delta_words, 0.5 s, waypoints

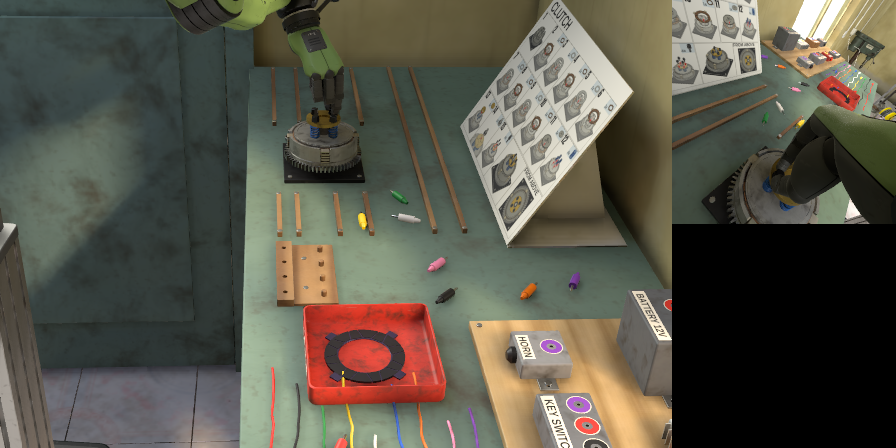R 13 707 1531, 12 99 4, 39 -1 -92, 0, tips 15 37 124, 17 58 125, 7 44 66, -10 42 59. Base. Camera 814, 2 53 85, 100 -3 0

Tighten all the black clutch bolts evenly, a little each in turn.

R right 1 tipaway 1 cw 4 tipright 1 open 1t501501500i499497499m500500500r500501500 B500500500
